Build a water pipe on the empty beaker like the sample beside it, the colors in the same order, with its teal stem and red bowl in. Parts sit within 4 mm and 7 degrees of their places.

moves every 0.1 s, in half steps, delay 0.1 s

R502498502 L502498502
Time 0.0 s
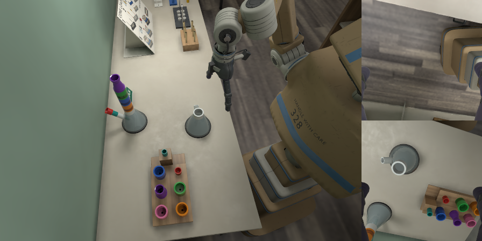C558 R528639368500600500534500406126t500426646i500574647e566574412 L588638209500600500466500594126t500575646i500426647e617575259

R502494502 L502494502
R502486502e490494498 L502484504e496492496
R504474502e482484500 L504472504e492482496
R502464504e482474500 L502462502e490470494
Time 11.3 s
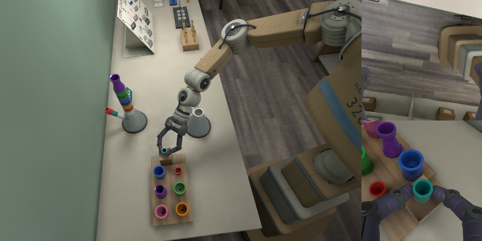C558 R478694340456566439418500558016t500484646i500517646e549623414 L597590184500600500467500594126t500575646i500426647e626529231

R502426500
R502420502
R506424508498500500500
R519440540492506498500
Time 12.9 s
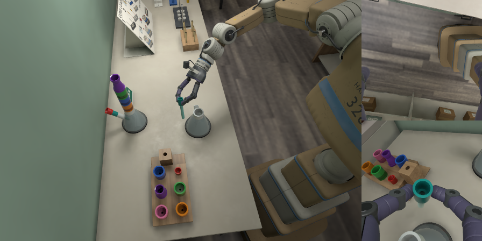C558 R497672386444549433445538574016t500484646i500517646e585618450 L597590184500600500467500594126t500575646i500426647e626530231

R544510599474524490500e582532501
R546514599474524490500e574528497
R544516591476524490500e562526493
R539520571482518492500e544526489
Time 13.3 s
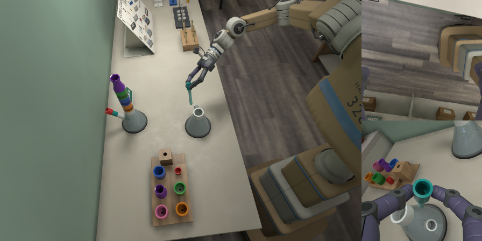C558 R506674407436542435462556574016t500484646i500517646e603624451 L597590184500600500467500594126t500575646i500426647e626530230

R531524547488510496500e524526486
R518516520e510518490
R506506504
hold
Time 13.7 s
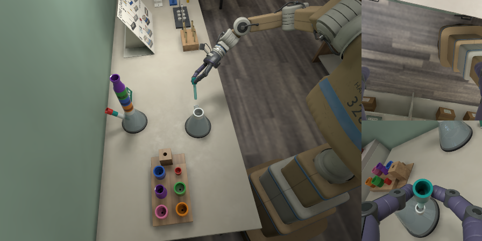C558 R511679416433539437468562572016t500484646i500517646e610629449 L597590184500600500467500594126t500575646i500426647e626530230

hold
hold
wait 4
R502506486500504504500e510522486
R502518474500508506500e517542472
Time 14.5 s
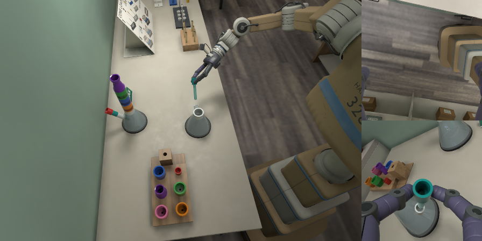C558 R511679416433539437468562572016t500484646i500517646e610629449 L597590184500600500467500594126t500575646i500426647e626530230

R505526470502506506500e513542472
R505530468
R505532470
R509536468
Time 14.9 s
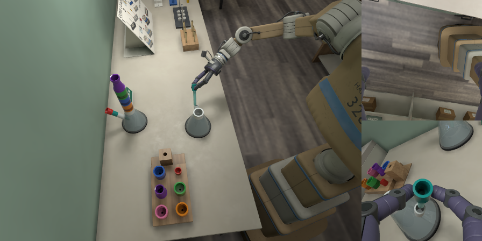C558 R511684411429537440468560573016t500484645i500517646e612637444 L597590184500600500467500594126t500575646i500426647e626530230

R509538464
R505534466
R509540464
R509542462
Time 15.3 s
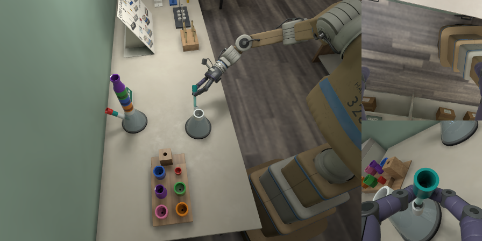C558 R511690406429536440468560573006t500489643i500511644e612641440 L597590184500600500467500594126t500575646i500426647e626530230

R507536466
R506524476
R506520482
hold
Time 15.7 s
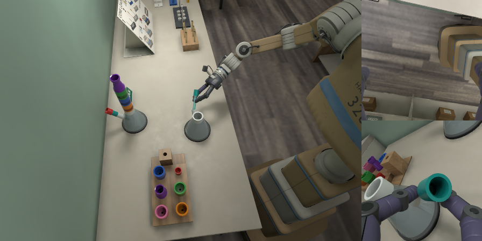C558 R512695401429536440468560573006t500490643i500512644e612644437 L597590184500600500467500594126t500575646i500426647e626530230

R496502494500500500500
R502496502t500510496i500484492
Rt500495505i500504505
hold
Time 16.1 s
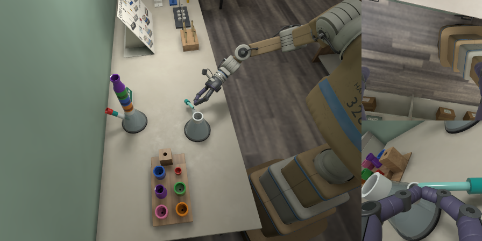C558 R512698399430537439469561573000t500494641i500505642e611645436 L596591184500600500466500594126t500575646i500426647e626530230

Rt500498503i500502503
Rt500503501i500497501
hold
Rt500504500
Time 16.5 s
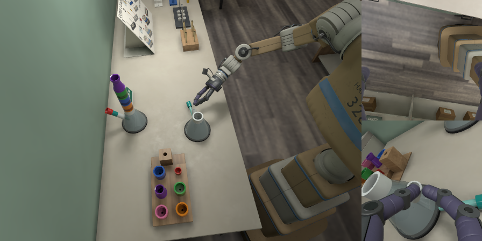C558 R512698399430537439469561573000t500491646i500508646e612645437 L597590184500600500467500594126t500575646i500426647e626530230

Rt500507497i500490495
R502496500502502500500t500508496i500487494
R502492504508508498500t500499498i500497497
R500486506514516494500t500486500i500512500
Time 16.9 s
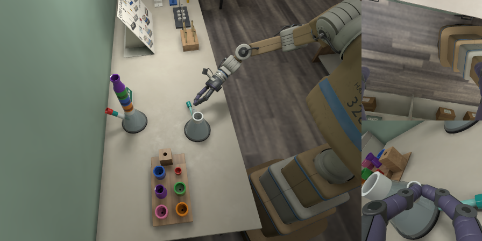C558 R512698399430537440469560574000t500494646i500506646e612645437 L597590184500600500467500594126t500575646i500426647e626530230

R500486506518522492500t500481500i500521500
R500488504520526490500t500483501i500520501
R500490504520530490500
R498490506520532490500
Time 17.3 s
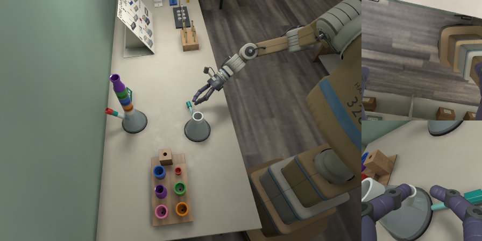C558 R512696401424548455483552584028t500476646i500521646e618646435 L597590184500600500467500594126t500575646i500426647e626530230

R498492506518532490500
R498492506516534490500
R496494506514536488500
R494496506512536488500
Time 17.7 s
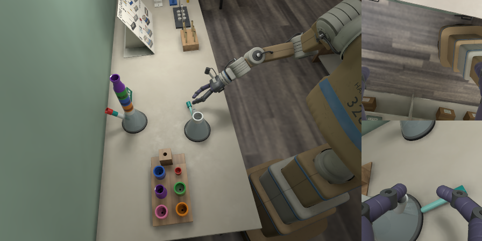C558 R511695403421558482508540591037t500473646i500526647e622650429 L597590184500600500467500594126t500575646i500426647e626530230

R494496508510536488500
R494496508506536488500e479532452
R494498510502536488500e469528457
R492500510500536486500e459522465
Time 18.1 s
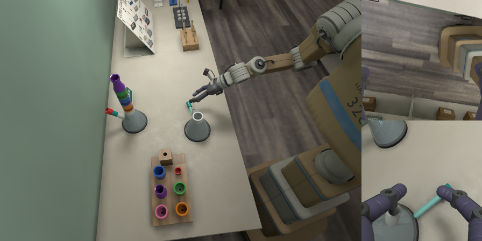C558 R509695405425565506535532588037t500473646i500526647e619657419 L597590184500600500467500594126t500575646i500426647e626530230

R492502510496536484500e448514477
R492502510490534484500e442508487
R492502512488532484500e444506485
R490502512486530482500e444508473
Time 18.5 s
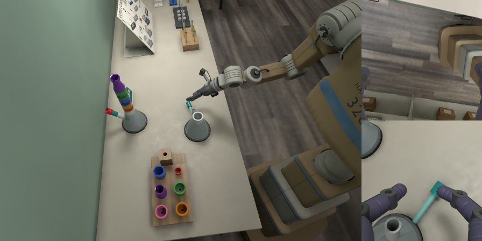C558 R508696407436574521559530575037t500473646i500526647e610660413 L597590183500600500467500594126t500575646i500426647e626530230

R490504512482528480500e449512455
R490504512478526480500
R492504510478522480500
R494504510476518478500
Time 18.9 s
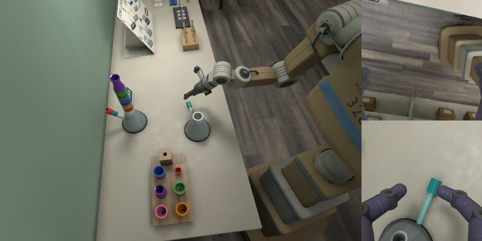C558 R506697410452585522577529556037t500473646i500526647e599663404 L597590184500600500467500594126t500575646i500426647e626530231

R494504510474516476500
R494506508474514476500
R494506508474512476500
R496506508474510474500
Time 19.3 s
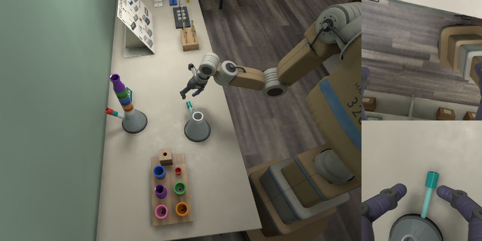C558 R504699411469595510588524542037t500473646i500526647e587662394 L597590183500600500467500594126t500575646i500426647e626530231

R496504508474506474500
R496504508474504474500
R498506506474504474500
R498506506474502476500
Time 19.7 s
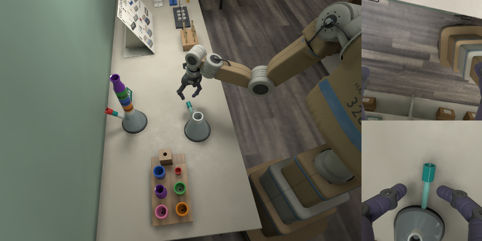C558 R503701412489599492593513533037t500473646i500526647e572656393 L597590184500600500467500594126t500575646i500426647e626530231

R498506504480500480500
R500506502486500486500
hold
hold
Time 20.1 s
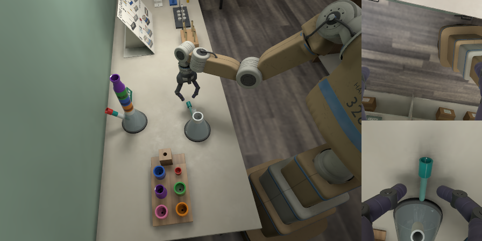C558 R503703412504597477595503531037t500473646i500526647e562648396 L597590184500600500467500594126t500575646i500426647e626530231

R502498500500500500500
R502498500
hold
hold
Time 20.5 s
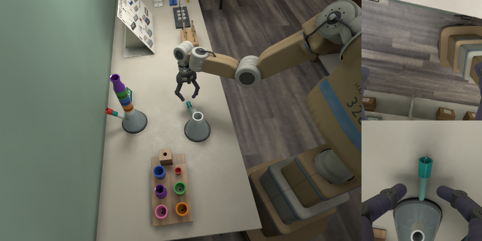C558 R503703412505597476595503531037t500473646i500526647e561647397 L597590184500600500467500594126t500575646i500426647e626530231

R506504500508504502500
R510514498512508504500
R508528498
R504538498504502502500
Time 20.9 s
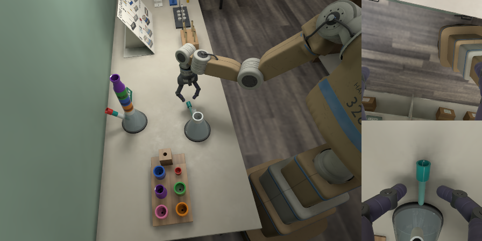C558 R504706412502598481596503528037t500473646i500526647e564650396 L597590184500600500467500594126t500575646i500426647e626530231

R502542500
R502542500500500500500t500505500i500495500
R502532500
R502518500t500505500i500495500
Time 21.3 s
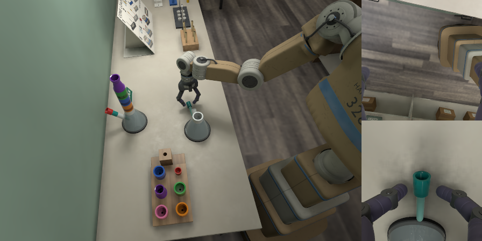C558 R504716412503598481596503528033t500475646i500525647e564650395 L597590184500600500467500594126t500575646i500426647e626530231

R502508500t500505500i500495500
Rt500505500i500495500
Rt500505500i500495500
Rt500505500i500495500
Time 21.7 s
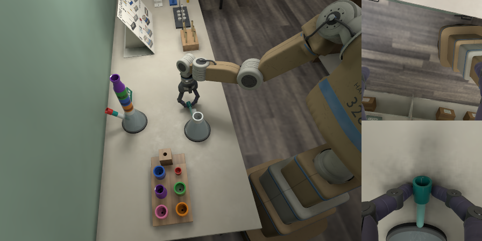C558 R504718412502598482596503528021t500481646i500519647e563649395 L597590184500600500467500594126t500575646i500426647e626530231

R504498500t500504498i500494498
Rt500511495i500484493
Rt500517492i500474488
Rt500519491i500473486
Ri500473487
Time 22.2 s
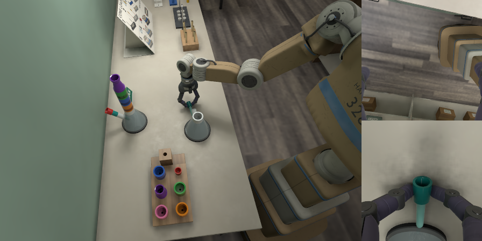C558 R504718412502598482596503528017t500483646i500517646e564650395 L597590184500600500467500594126t500575646i500426647e626530231

R502496502
Rt500519492
hold
hold
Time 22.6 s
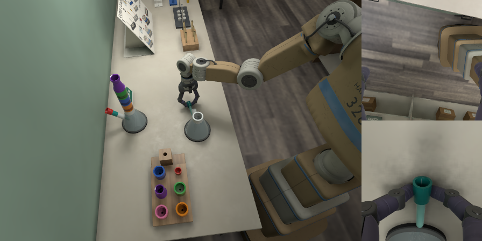C558 R504718413502598482596503528016t500484645i500516646e563649395 L597590184500600500467500594126t500575646i500426647e626530231

R500480504504498506500
R500462510508496512500
R500452510514492520500
R502452506518490524500
R504452504519490528500
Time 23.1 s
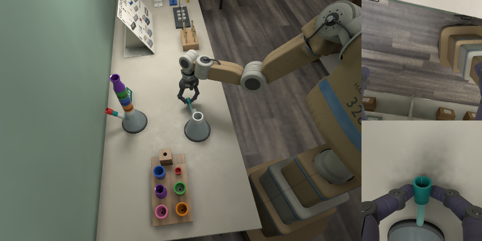C558 R503712414494599487595509531016t500484645i500516646e568653394 L597590184500600500467500594126t500575646i500426647e626530231

R504452502519490528500
R504452500519490528500
R504452500517490528500
R506452498517488528500
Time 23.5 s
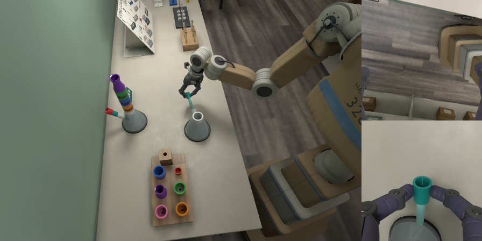C558 R503702415475597501589523540016t500484645i500516646e579660391 L597590184500600500467500594126t500575646i500426647e626530231

R506454496519490528500
R508456494519490528500
R508454492519488528500
R508456492519490528500
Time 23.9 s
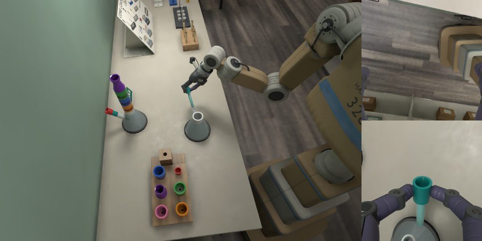C558 R504692415454588511579534551016t500484645i500516646e591664389 L597590184500600500467500594126t500575646i500426647e626530231

R508458488517490528500
R510460486517490528500e562506511
R510464480517490528500e565502541
R510478474514492522500e557494565
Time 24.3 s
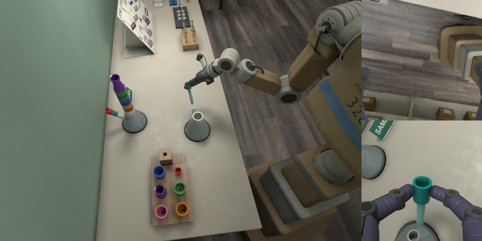C558 R505683412436575518567541562016t500484645i500516646e603666389 L597590183500600500467500594126t500575646i500426647e626530231

R510494474510494516500e535490565
R506502482e517492540
R504500494e504498512
hold
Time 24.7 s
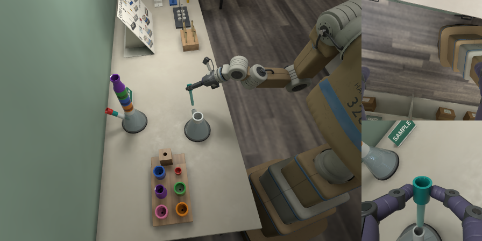C558 R506680408427565521558544568016t500484645i500516646e612664402 L597590184500600500467500594126t500575646i500426647e626530230

hold
R504506492498498498500
R506518482496496496500
R508528476
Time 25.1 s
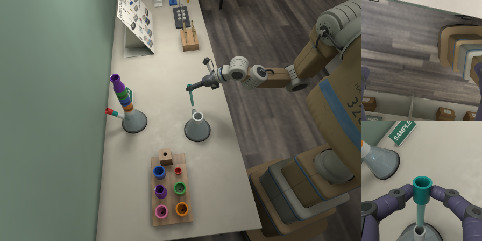C558 R506681407427565520558544568016t500484645i500516646e612664401 L597590184500600500467500594126t500575646i500426647e626530230

R511534470e504498508
R511538468
R511538468
R511538468
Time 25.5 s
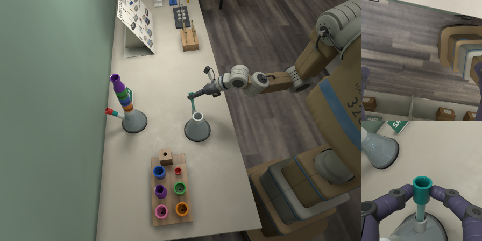C558 R508688401428567518558544569016t500484645i500516646e614664400 L597590183500600500467500594126t500575646i500426647e626530230

R511536470
R508526476
R504516486
R502506496e496500502
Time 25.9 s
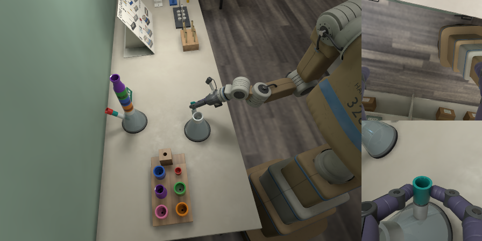C558 R510696394428567519558544569016t500484646i500516646e616665396 L597590183500600500467500594126t500575646i500426647e626530230

hold
hold
hold
Rt500514494i500480492
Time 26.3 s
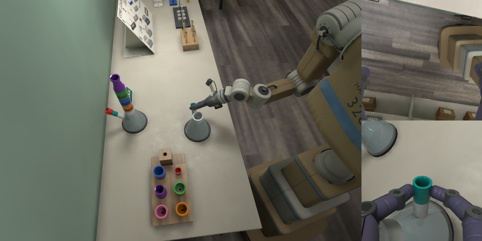C558 R510697394428567519558544568017t500483646i500517646e616665396 L597590183500600500467500594126t500575646i500426647e626530230

Rt500505498i500493498
Rt500499500i500501500
Rt500497500i500503500
Rt500495500i500504500
R502498500t500492500i500507500
R502496500500500500500t500494500
Ri500504500
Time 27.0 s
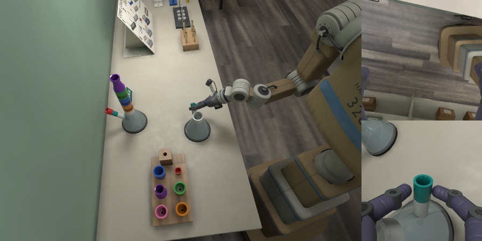C558 R510697393428567518558544569027t500478646i500521646e616665396 L597591183500600500467500594126t500575646i500426647e626530230

R504494502t500496500i500505500
R516476500502498500500
R532454495504492500500
R540434477510484500500
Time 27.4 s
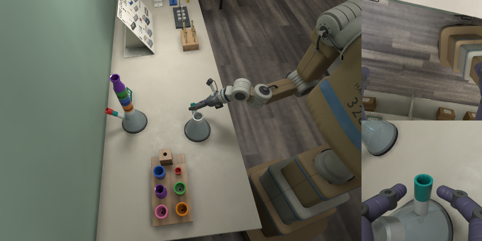C558 R511695393428567518558543569039t500472646i500527646e616665396 L597590183500600500467500594126t500575646i500426647e626530230

R539428457514474500500
R525438432516468500500
R506456416518468500500e480500382
R488476406520468500500
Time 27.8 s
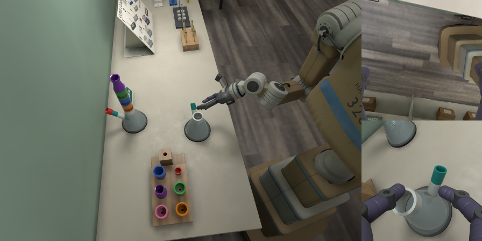C558 R518682384425565511544537582041t500471646i500529646e617666387 L597590184500600500467500594126t500575646i500426647e626530230

R476490404518466500500e469494441
R468500403518466500500e460498475
R464508407518466500500
R460514409518466500500
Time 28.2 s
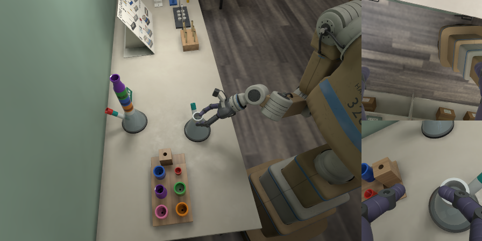C558 R514679363423564502523525594041t500471646i500529646e611665372 L597591183500600500467500594126t500575646i500426647e626530230

R458518413516466500500
R456524413516466500500
R455530417516466500500
R456536417516464500500
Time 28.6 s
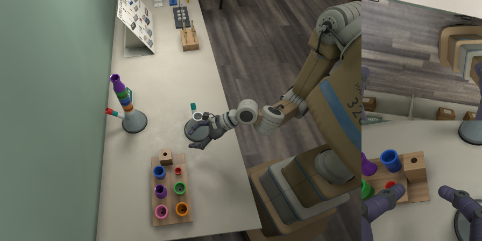C558 R504683343424564492499511599041t500471646i500529646e603664371 L597591183500600500467500594126t500575646i500426647e626530231

R457540425514466500500
R467540441510476500500
R479536464504486500500
R490522482
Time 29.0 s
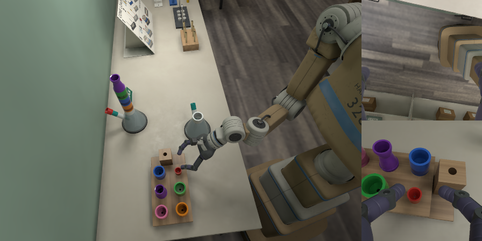C558 R495692327427566483478500598041t500471646i500529646e595663368 L597591183500600500467500594126t500575646i500426647e626530231

hold
hold
hold
hold
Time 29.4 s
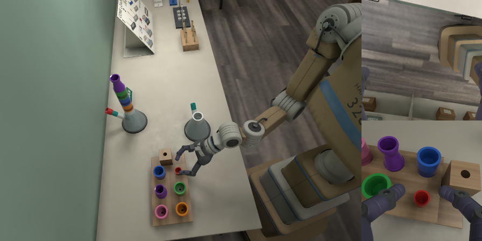C558 R494695324427566481475500597041t500471646i500529646e594662367 L597590183500600500467500594126t500575646i500426647e626530231

hold
hold
R500498506
hold
hold
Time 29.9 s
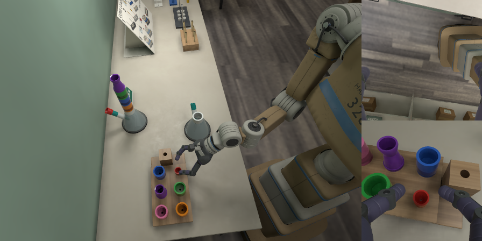C558 R493695325427566481475500597041t500471646i500529646e594662367 L597591183500600500467500594126t500575646i500426647e626530231

R502498502
hold
R502506502
R500520502
R500534502500498502500
R498540502
